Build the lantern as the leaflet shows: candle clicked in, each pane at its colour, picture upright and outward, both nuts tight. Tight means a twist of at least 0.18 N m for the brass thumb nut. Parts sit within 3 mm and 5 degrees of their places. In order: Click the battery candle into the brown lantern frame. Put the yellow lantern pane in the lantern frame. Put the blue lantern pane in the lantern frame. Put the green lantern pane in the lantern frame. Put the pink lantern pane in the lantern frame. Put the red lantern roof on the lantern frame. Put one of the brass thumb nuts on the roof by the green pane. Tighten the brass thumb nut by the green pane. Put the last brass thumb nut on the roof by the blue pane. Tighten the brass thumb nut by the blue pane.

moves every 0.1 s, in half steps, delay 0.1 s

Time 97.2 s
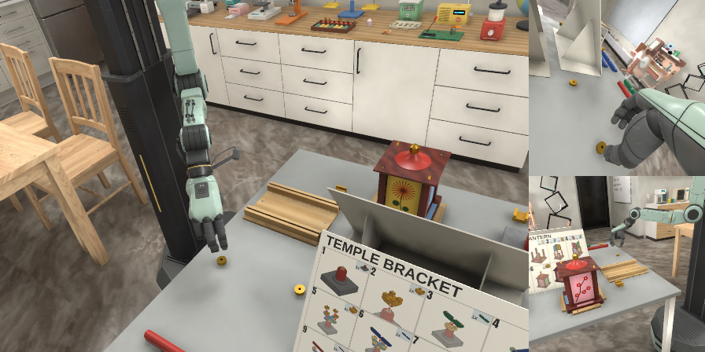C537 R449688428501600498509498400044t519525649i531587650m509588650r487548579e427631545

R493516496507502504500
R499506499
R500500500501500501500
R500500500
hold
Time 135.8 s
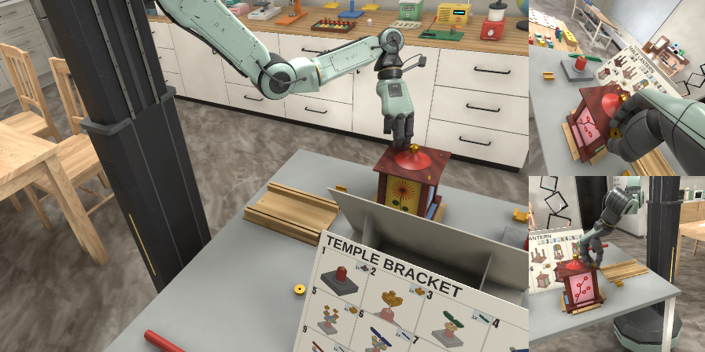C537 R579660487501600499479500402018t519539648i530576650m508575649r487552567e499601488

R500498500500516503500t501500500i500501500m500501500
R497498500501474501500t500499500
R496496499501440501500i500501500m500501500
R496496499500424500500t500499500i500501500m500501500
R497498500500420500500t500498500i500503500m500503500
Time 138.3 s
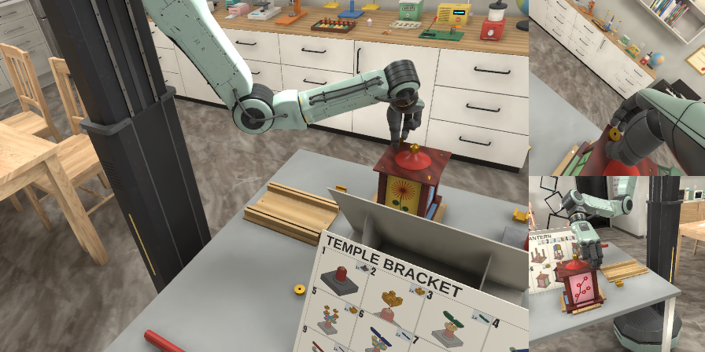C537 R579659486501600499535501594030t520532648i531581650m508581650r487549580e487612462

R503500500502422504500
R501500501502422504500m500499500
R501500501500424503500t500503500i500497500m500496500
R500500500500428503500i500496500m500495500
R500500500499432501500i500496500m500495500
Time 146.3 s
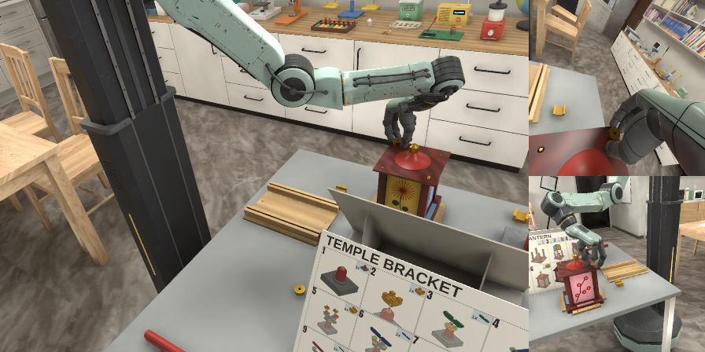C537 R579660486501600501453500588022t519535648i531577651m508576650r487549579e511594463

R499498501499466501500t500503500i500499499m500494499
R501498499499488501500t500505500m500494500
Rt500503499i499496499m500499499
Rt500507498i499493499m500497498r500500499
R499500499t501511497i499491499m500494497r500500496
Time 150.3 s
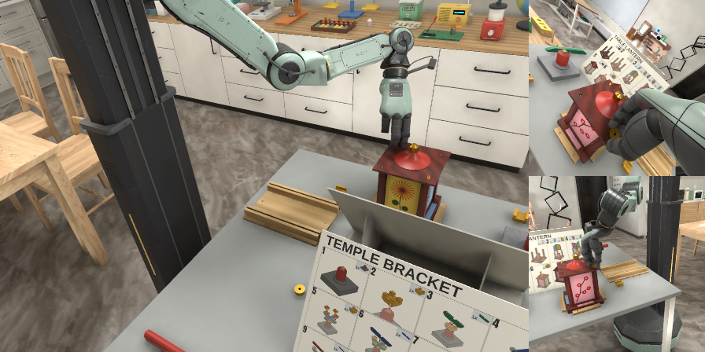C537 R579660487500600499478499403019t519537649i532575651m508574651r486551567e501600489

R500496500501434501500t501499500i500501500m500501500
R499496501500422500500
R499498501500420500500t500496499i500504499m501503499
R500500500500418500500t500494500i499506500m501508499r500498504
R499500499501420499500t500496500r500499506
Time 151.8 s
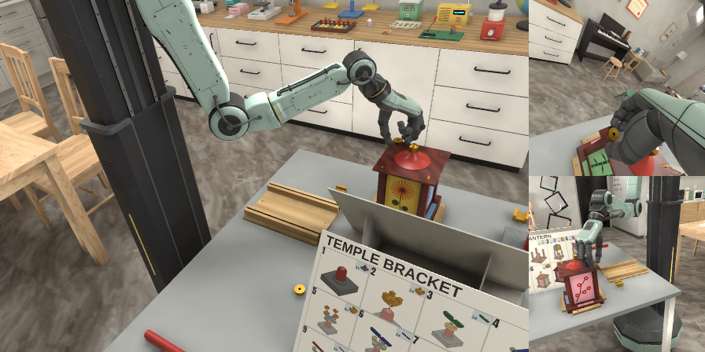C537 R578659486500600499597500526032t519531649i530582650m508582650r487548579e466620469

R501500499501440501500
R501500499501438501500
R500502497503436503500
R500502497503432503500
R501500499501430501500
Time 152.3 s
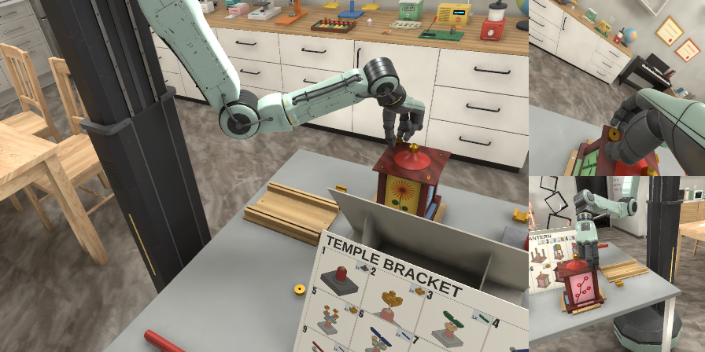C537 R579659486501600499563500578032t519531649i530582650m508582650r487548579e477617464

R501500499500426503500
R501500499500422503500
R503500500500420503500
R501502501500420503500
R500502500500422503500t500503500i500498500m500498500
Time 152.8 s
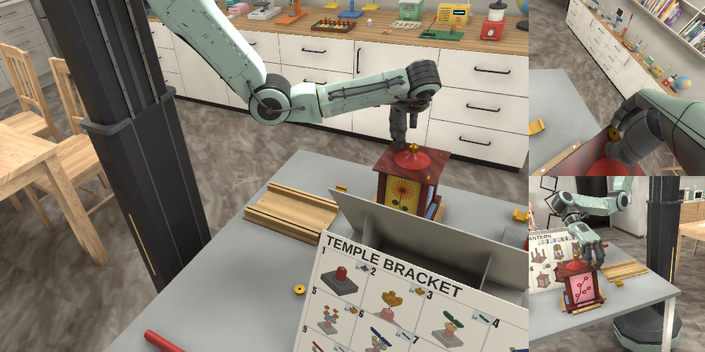C537 R579660486501600500501500600032t519531649i530582650m508582650r487548579e498605462

R500500500500426503500t500506500i500495500m500495500
R500500500500432503500i500495500m500495500
R499500501499438501500t500505500i500495500m500495500
R499500501499460501500t500505500i500499500m500501500
R500498500499486501500t500501500i500499500m500499500
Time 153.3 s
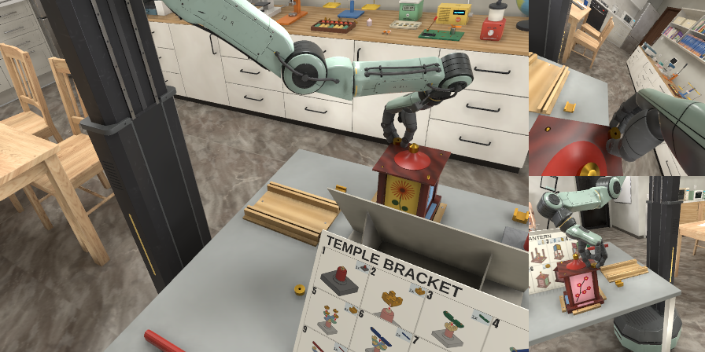C537 R579660486500600500445500583021t519537649i531577650m508577650r487548579e515590465

Rt501506498i500496499m500497499r500500499
R499500499t501512496i499492498m499493498r500500496
Rt501515495i499491497m499493497
Rr500500496
Rt502515496i499491498m500493498r500500497
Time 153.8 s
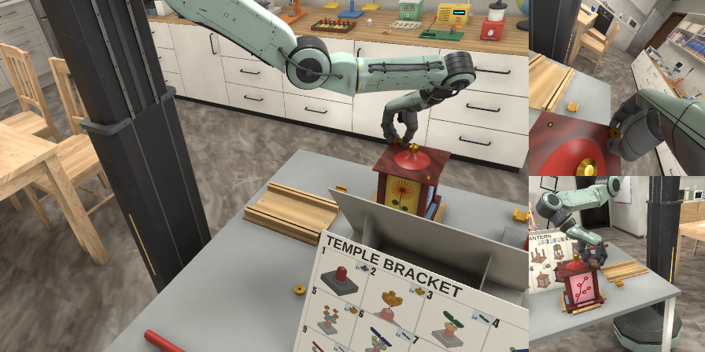C537 R579660486500600500445500583018t519539648i531576650m508575649r487548575e516589465

Rm500493498r500500497
Rr500501497
R500498497
Rr500501497
hold
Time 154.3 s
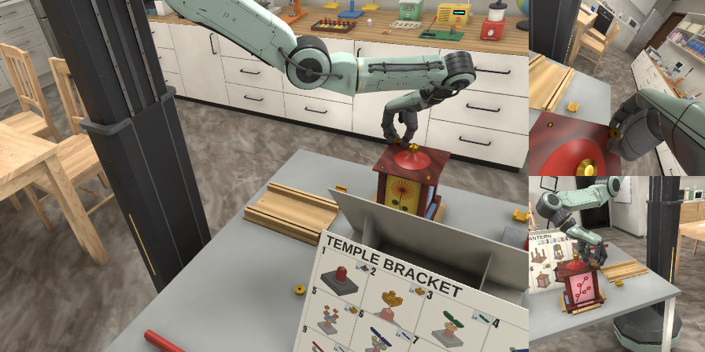C537 R579660486500600500445500583018t519539649i531576651m508575650r487550570e516589465

Ri498491497r500501498
hold
R500498497500514500500r500502499
R500498497500542500500
R500498497500562500500
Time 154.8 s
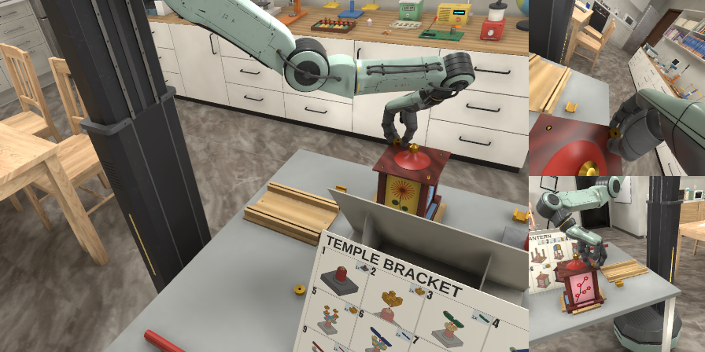C537 R579660486500600500457500590018t519539649i530576650m508575650r487552568e512593463

R500498497499570499500
R499498499500578497500
R499498499501582499500
R496498499501582499500
R497498500501582499500
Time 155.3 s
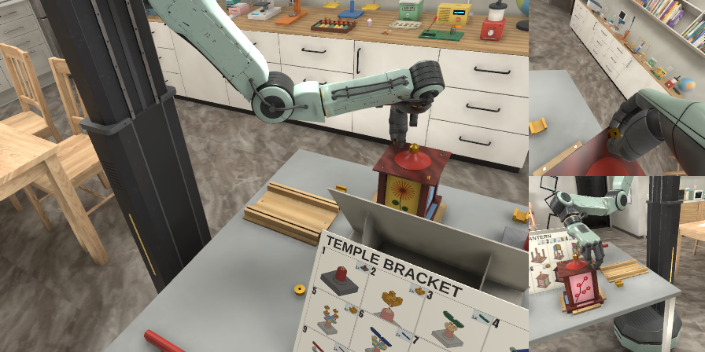C537 R579660486500600500528501596018t519539649i530576650m508575650r487552568e490610462

R497498500501580499500
R497498500499574499500
R499498501499570499500
R500498500500568497500
R500498500500566497500
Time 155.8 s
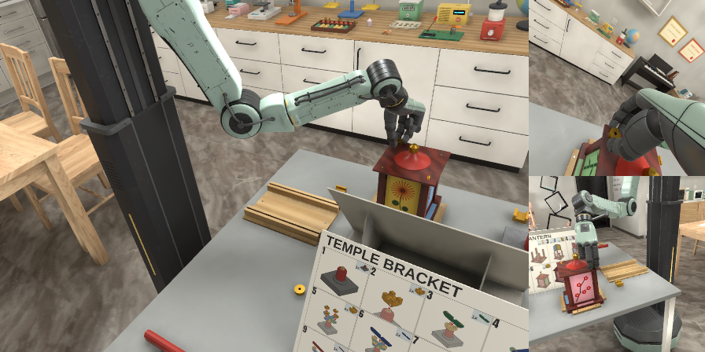C537 R578660486500600500587500549018t519538649i530576650m508575650r487552568e472618466

R500498500499562499500
R500498500499560499500
R499498501500560500500
R499498501500560500500
R500498500499560499500
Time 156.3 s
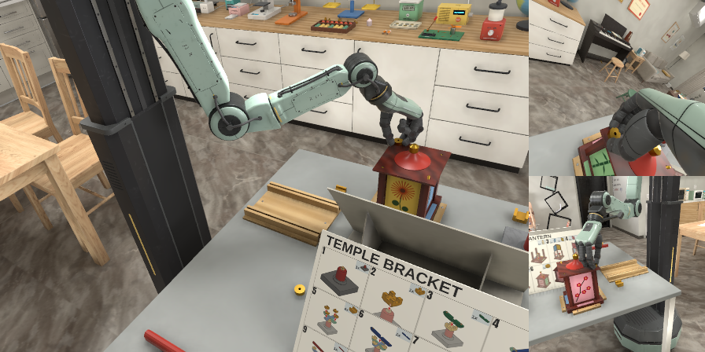C537 R578660486500600500600500493018t519538649i530576650m508575650r487552568e465620470

R501498501499562499500
R501498501500564500500
R501498501500564500500
R501498501500566500500
R501498501499570501500
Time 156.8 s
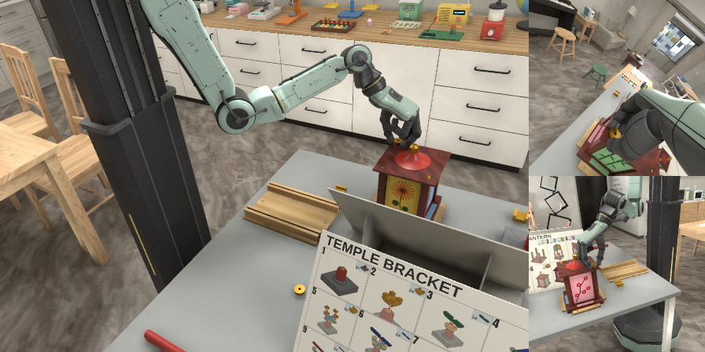C537 R579660487500600500577500436018t519538649i530575650m508575650r487552568e470618476

R501498501499574501500
R501498501499578501500
R501498501500580500500
R501498501500582500500
R501498501500582503500
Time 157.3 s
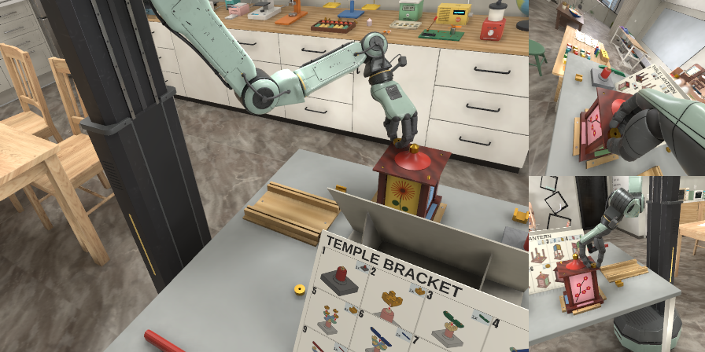C537 R579660487502600500519499402018t519538649i530575650m508575650r487552568e488609485

R503498500500580503500
R501496499500562503500t501508498i499495499m500497499
R500496500501530501500t501500500i500501500m500499500
R499496499501490501500t500499500m500501500
R497494500501452501500
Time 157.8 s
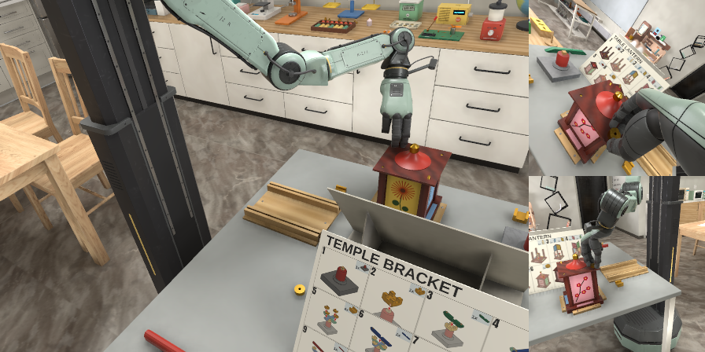C537 R579660487500600499486499401021t519536649i530577650m508576650r487552568e500600489

R497494500501430501500t500500499i500501500m500501500
R496498499500422500500t500499500i500501500m500501500
R497500500500420500500t500495500i500505500m500505500r500500501
R497502500500418500500t500494500i500504499r500498505
R499502499500420500500t501496500i500502500r500497508
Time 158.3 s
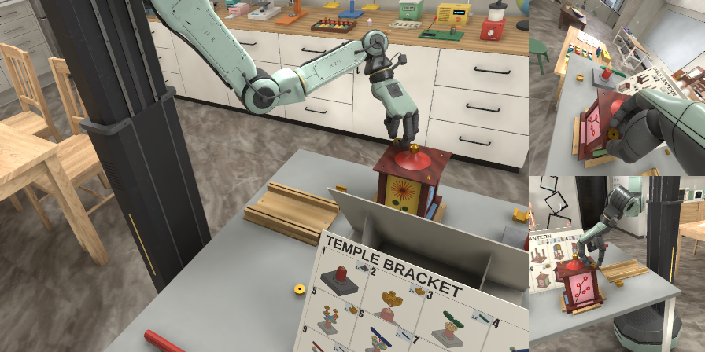C537 R579659487499600499557500418030t519532649i530581650m508581650r487550571e480614481

R497502497501424499500r500497508
R499502499501428499500r500499506
R499502499501432499500
R499502499501434499500r500500502
R499502499501436499500
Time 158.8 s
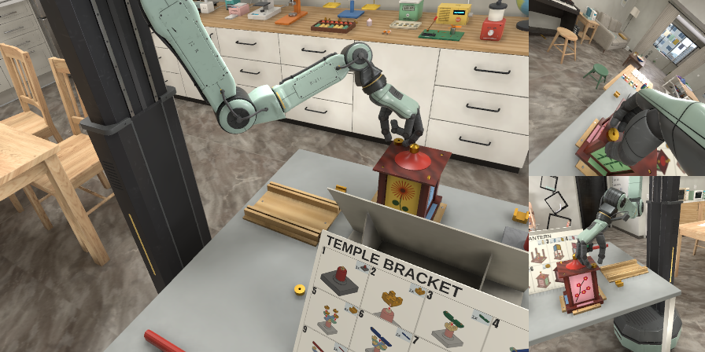C537 R578659487500600499594500466031t520531649i530581650m508581650r487549579e467620473

R499500499503438500500
R500500497503440500500
R501500499501440499500
R501502499501440501500
R501502499501440501500
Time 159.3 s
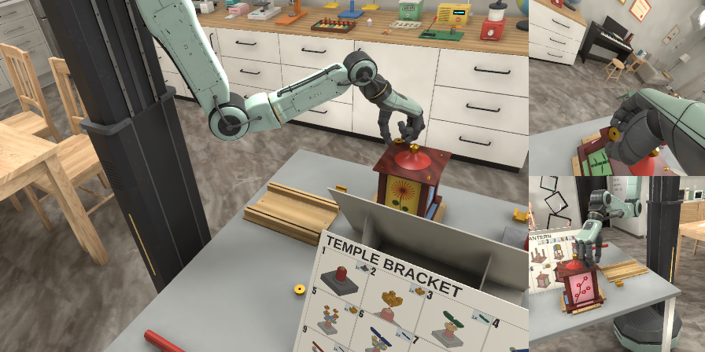C537 R578659486500600499597500524031t520531649i530581650m508581650r487548579e466620468

R501500499503440500500
R500500497501438501500
R501500499501434501500
R501500499501432501500
R501500499501428501500
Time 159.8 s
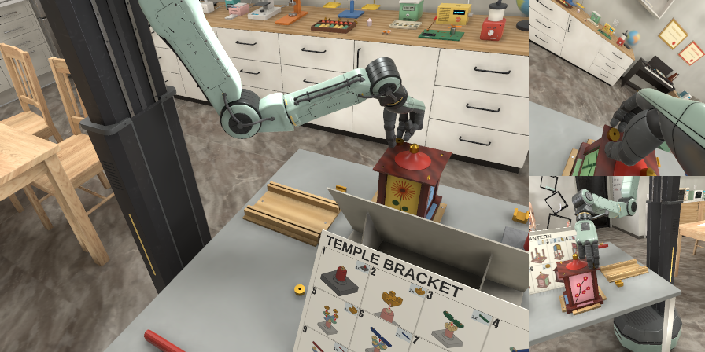C537 R579659486501600499560500580031t520531649i530581650m508581650r487548579e478616464

R501500499501424501500
R501500499500422503500
R503500500500422503500
R503500500500420503500
R501502501500422503500t500503500i500495500m500496500
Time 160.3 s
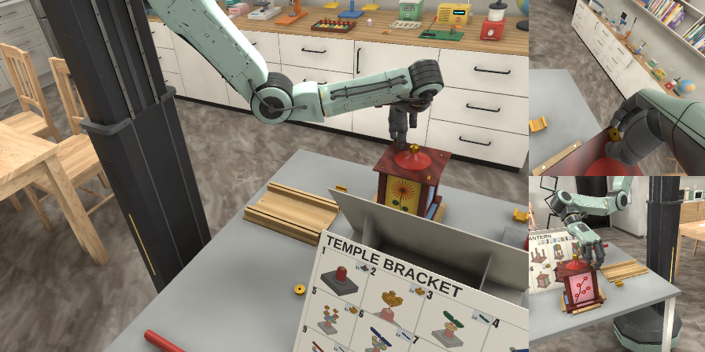C537 R579660486501600500488501599031t520531649i530581650m508581650r487548579e499604462

R501500501500428503500t500505500i500493500m500494500
R500500500500434503500t500505500i500493500m500494500
R500500500499444501500t500505500i500493499m500499499
R500498500499468501500t500504500i500498499
R499498499t500502499i500496499m500497499
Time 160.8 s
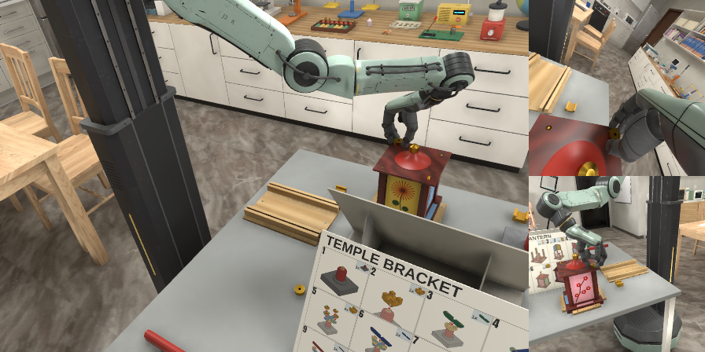C537 R579660486500600500445500583021t520536649i531575651m508577650r487548579e516589465

Rt500508498i499493498m500494499r500500498
Rt501513496i498490497m500492498r500500496
Rt501515495m500492497
Rr500500496
R501500499500510500500t502519494i498489496m499490496r500500497
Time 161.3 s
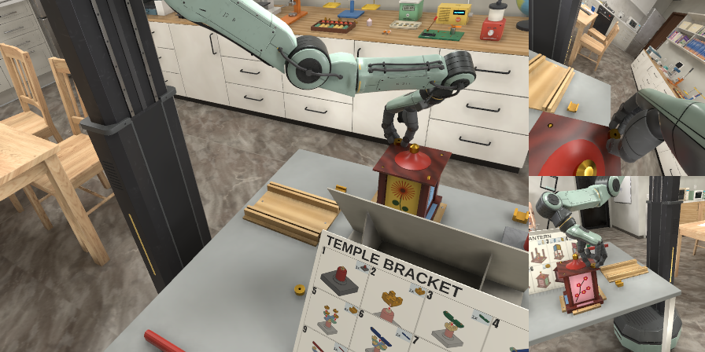C537 R579660486500600500445500584018t520537648i531573650m508574650r487548574e516589465

R500500497500538500500t503523492i498487495m499489495r500500497
R499498499500560500500t503524492m499488495r500501497
R499500499500572500500i498487496m500488495r500501497
R499500499499576499500i498488496r500501497
R499498499500580497500r500501497
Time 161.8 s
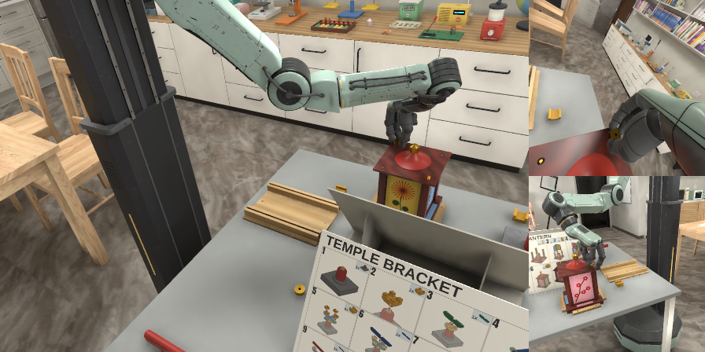C537 R579660486500600499503501600017t519538648i531572650m508574649r487550569e500603462

R497500497501582499500
R497500497501584499500r500502499
R499498499500580500500
R499498499499576499500
R500500500500572497500
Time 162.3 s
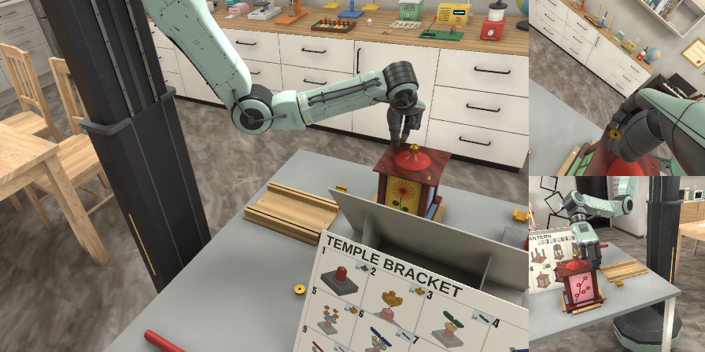C537 R579660486499600500566501575017t519538648i531572650m508574650r487552568e478616464

R499498501500568497500
R499498501499564499500
R499498501499562499500
R499498501500560500500
R499498501500560500500
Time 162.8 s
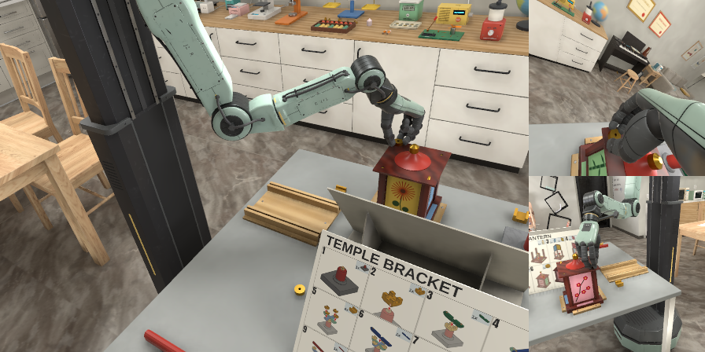C537 R579660486499600500598501518017t519538648i531572650m508574650r487552568e466620468

R499498501499560499500
R499498501499560499500
R499498501499560499500
R500498503500562500500
R500498503500564500500
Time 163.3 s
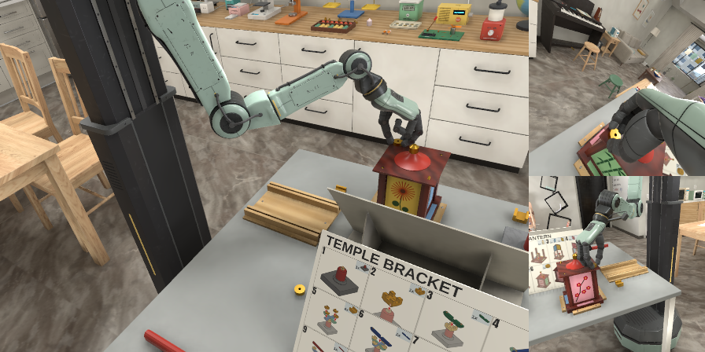C537 R579660486500600500594500466016t519538648i531572650m508575650r487552568e466620473

R500498503499566501500
R500498503499568501500
R500498503499562501500
R500498503499556501500t506523492m499486494
R500498503499552501500
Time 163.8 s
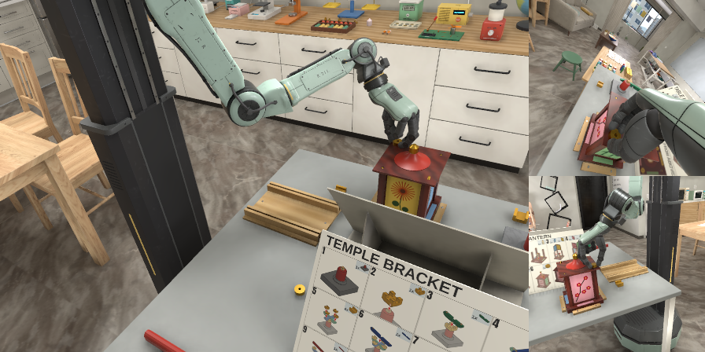C537 R579660487501600500558499419016t518538648i531571650m508575650r487552568e477615480

R500498503500550503500
R499498504500532503500
Ri498490497
R499498501501502501500
R497498500
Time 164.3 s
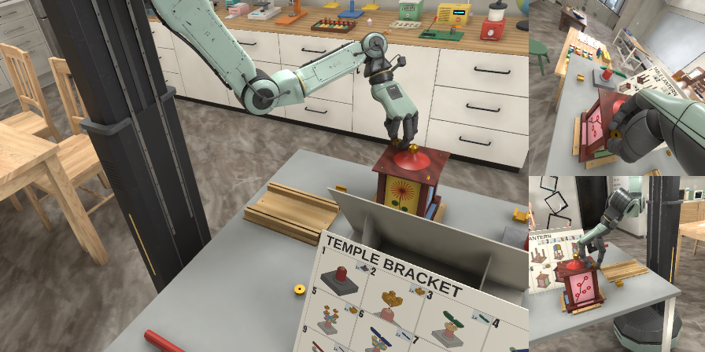C537 R579660487500600500537500407016t519538648i531571650m508575650r487552568e484612483

R497498500500502500500
R499498501500520500500
R499498501500542500500
R500498503501552501500
R500498503501554501500
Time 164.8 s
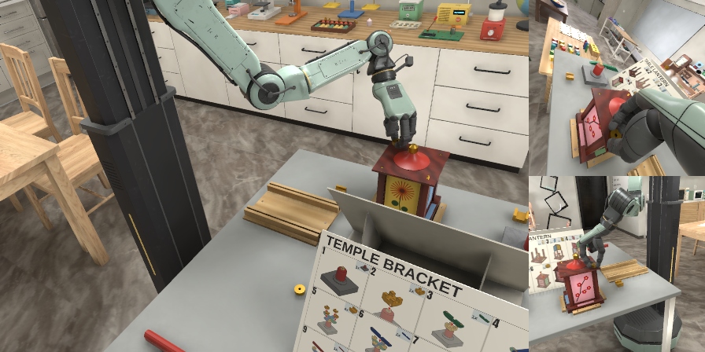C537 R579660487501600500507500400015t518539648i530570650m508576650r487552568e490608486

R499498501500552503500t507522493i499492497m499484493
R499498501499550501500
R499498501500534500500
hold
Rt510522493m499483492
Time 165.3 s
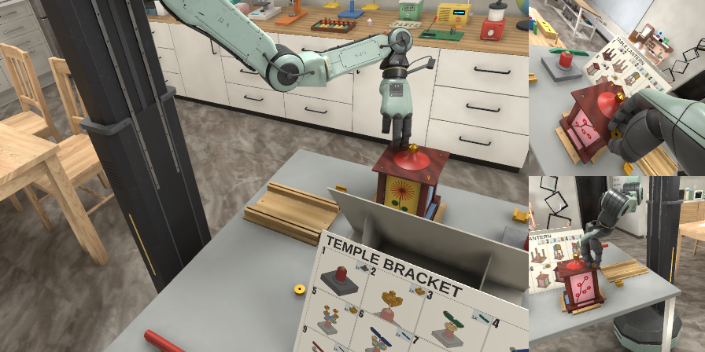C537 R579660487500600499478499402015t516539648i532570649m508576650r487552568e501600489

hold
Rt509518495i498494498m499486494
Rt503507498i499498499m500495498
Rt500499500i500501500m500500501
Rm500501500
Rt501499500
Ri500501500m500500499
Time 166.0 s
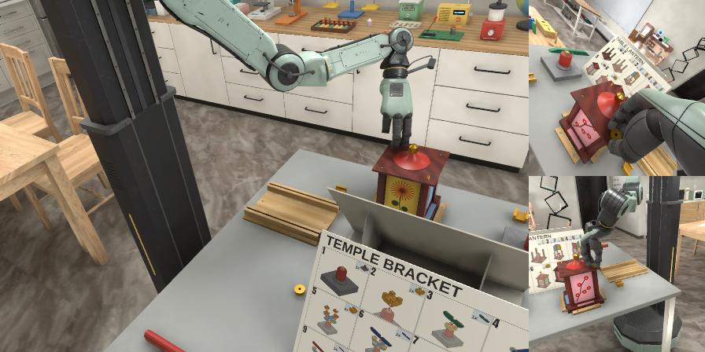C537 R579660487500600500478500402019t516537648i532572650m508579650r487552568e501600489

Rt500498500i500502500m500502500
Rt501494500i500508499m500505499r500499503
Rt502494500i500510499r500497507
Rt503497501i499508500m500501500r500497508
Rt502499501i499503501m500498500r500499506
Ri499499501m500498500r500500504
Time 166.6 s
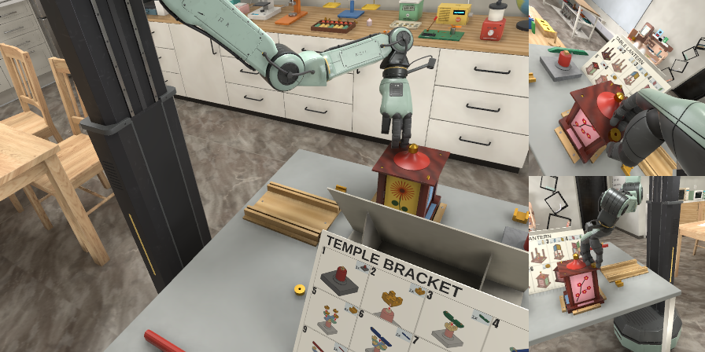C537 R579660487500600500478500402032t519531649i531583650m508582650r487549576e501600489

Rr500500503
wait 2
Rr500500501
hold
R501502501
hold
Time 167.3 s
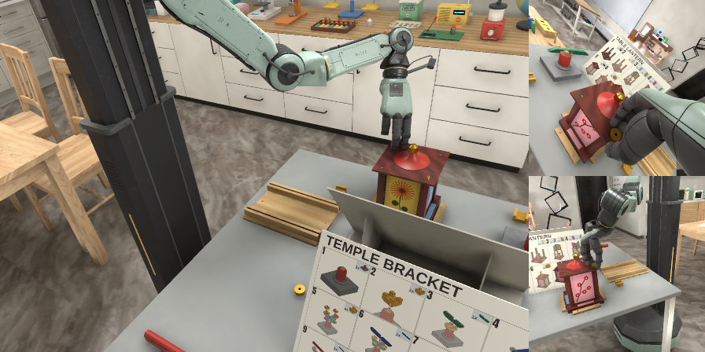C537 R579660487500600499478500402031t519531649i531581650m508581650r487549580e501600489

hold
hold
R499498499500468500500
R499498499500436500500
R494498500500424500500t501504500i500497500m500497500
R496500502500420500500t501505500i500495500m500495500
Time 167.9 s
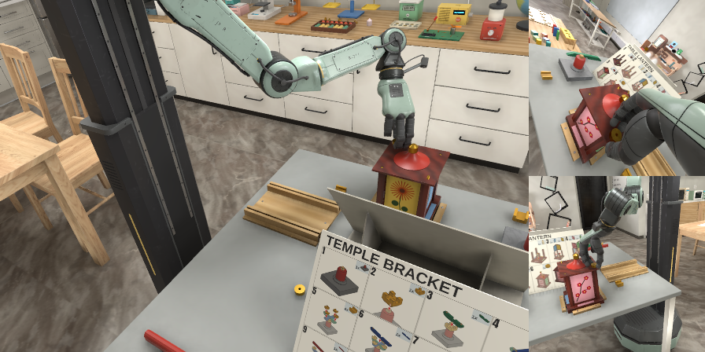C537 R579660487500600500516500401029t519532649i531580650m508581650r487549580e490608486

R497502500500422500500t500505500i500495500m500495500
R499502499500452500500t500505500i500495500m500495500
R500502500500482497500t500501500i500495500m500501500
Rt500503499i500498499m500499499
R500502500t501509497i499498498m500496498r500500498
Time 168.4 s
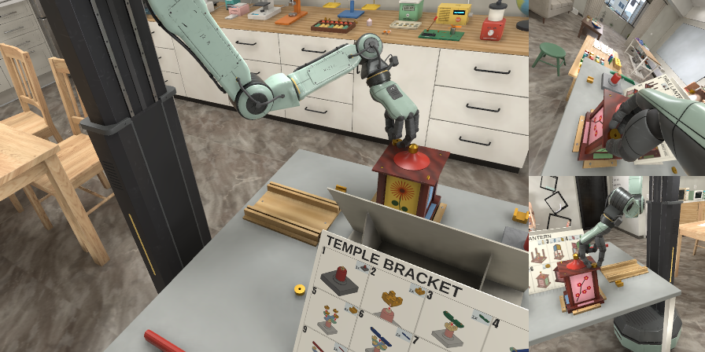C537 R579660487500600500552500415020t520536649i531573650m508577650r487549580e479614481

Rt501514496i499496498m500493497r500500496
hold
Rt501515496i499494499m499492498r500500496
Rt502520494i498492498m499490497r500500497
R501498499500504500500t502521493m499489496r500500497
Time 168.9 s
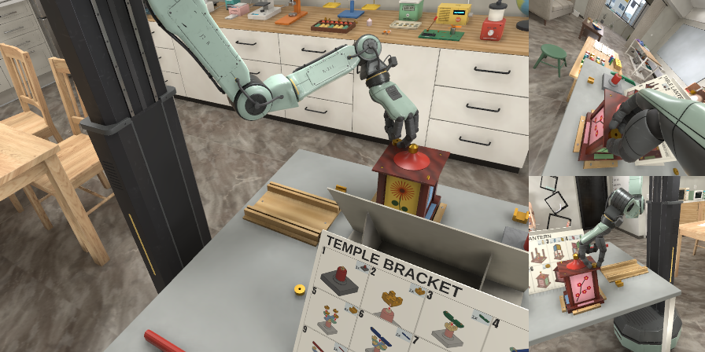C537 R579660487500600500552500415017t519538648i531572649m508575650r487549574e479614481

R501500499500522500500t502522493i499491498m500489496r500501497
R501500499500540500500t503525492i499490497m500488495r500501497
R500500500500548500500m500487495r500501497
R500500500501550501500t505522493i498494498m499488496r500501497
R499500499500550503500t505522492i498494497m499486494
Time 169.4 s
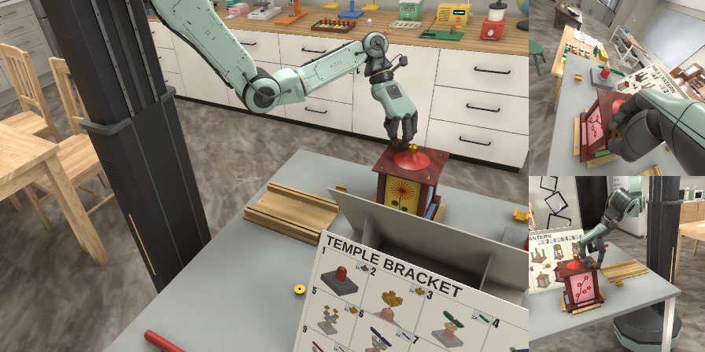C537 R579660487501600500524499403015t518540648i531570649m509577650r487550570e489609485

R499500499500550503500t504519493i499495498m499486494r500501498
R497500500500550500500t505522493i499495498m499485494
R497498500500548500500t507523492i499495498m499483493
R497498500501530501500
Rt509523492
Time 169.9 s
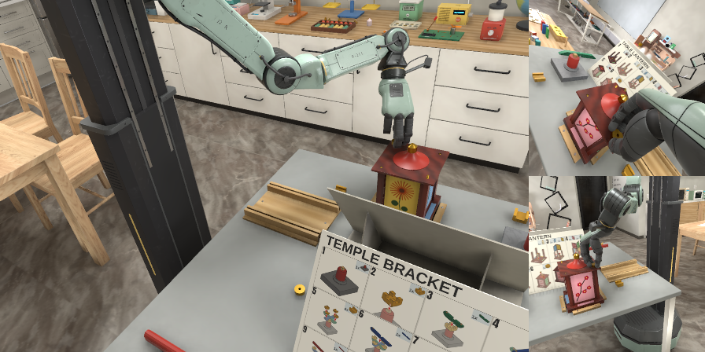C537 R580660487500600499479499402014t515540648i530568648m510578650r487551567e501600489

Ri499496499
R496500502500502500500
Rt510523492
R497500500
R500500500500500500500
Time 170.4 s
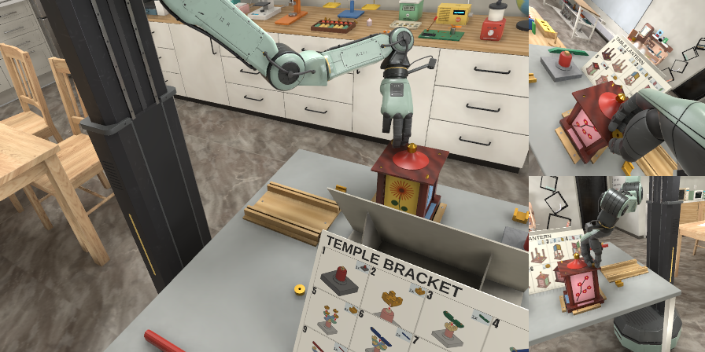C537 R580660487500600499478499402014t516540648i530568649m510578650r487551567e501600489

Rt511523492m497481492
hold
hold
Rt509520494i499497499m499484494
R496500502t504508498i500499500m500493498
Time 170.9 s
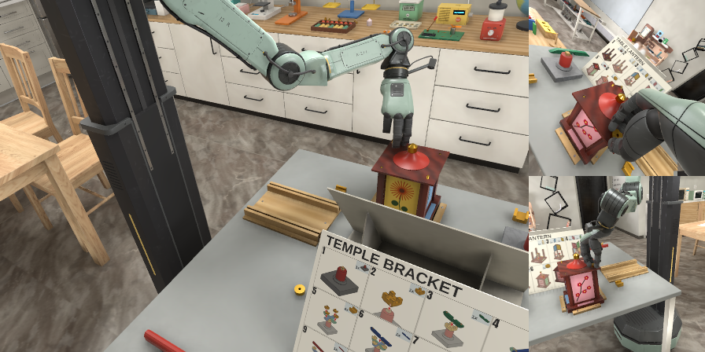C537 R580660487500600499479499402015t517540648i530569649m508578650r487551567e501600489

R496500502501502501500t499500500i500500499m501500500
Rt500499500i500501500
Rm499500500
Rt500499500m499500500
Rt500498500i500501500m499502500
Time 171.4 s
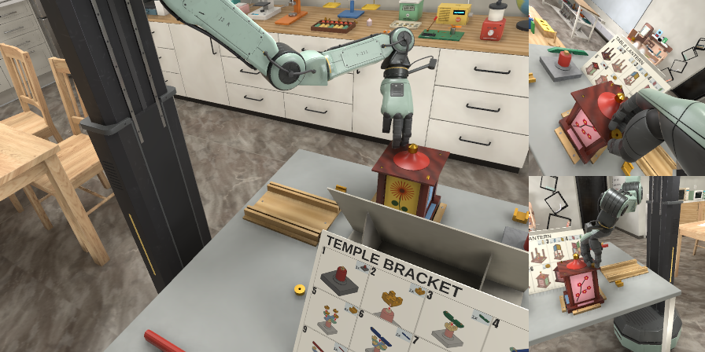C537 R580660487500600499478499403019t517538648i531571649m508580651r487551567e501599489

Rt500493500i500507500m500505499r500499502
Rt501494500i500510500r500499506
Rt502496500i499510500m500501499r500497508
Ri499504500m500498499r500498508
Ri500500501m500497500r500499506
